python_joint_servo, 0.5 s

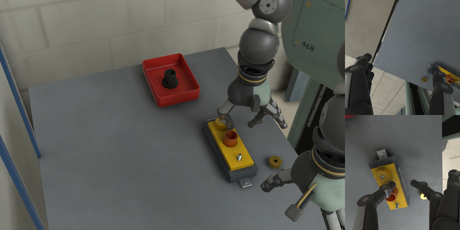R joints 128 22 -105 132 -66 26 56, 357 -56 66, 1 0 -100, -82 57 -1, 32, tips 0 -24 144, 23 97 134, 0 25 146, -23 96 134. L joints 144 27 -129 98 -75 44 -119, 524 201 183, 0 0 -100, 0 -100 0, 126, tips 0 76 145, 23 -74 147, 0 -74 147, -23 -74 147. Torso joints 604. Base. Camera 916 284 785, -47 -48 -74, -73 68 2
right.servo_j([2.238, 0.380, -1.830, 2.299, -1.152, 0.447, 0.977])
right.gripper.move(0.032)
right.move_thumb(0.000, -0.024, 0.144)
right.move_index(0.023, 0.097, 0.134)
right.move_middle(0.000, 0.025, 0.146)
right.move_ring(-0.023, 0.096, 0.134)
left.servo_j([2.506, 0.471, -2.252, 1.713, -1.303, 0.772, -2.083])
left.gripper.move(0.126)
left.move_thumb(0.000, 0.076, 0.145)
left.move_index(0.023, -0.074, 0.147)
left.move_middle(0.000, -0.074, 0.147)
left.move_ring(-0.023, -0.074, 0.147)
torso.move(0.604)
base.move(0.000, 0.000, 0.000)

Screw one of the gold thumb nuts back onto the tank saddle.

right.servo_j([2.253, 0.478, -1.918, 2.299, -1.160, 0.426, 0.582])
right.gripper.move(0.034)
right.move_thumb(0.000, -0.027, 0.145)
right.move_index(0.023, 0.102, 0.129)
right.move_ring(-0.023, 0.102, 0.130)
left.servo_j([2.509, 0.475, -2.251, 1.717, -1.303, 0.772, -2.083])
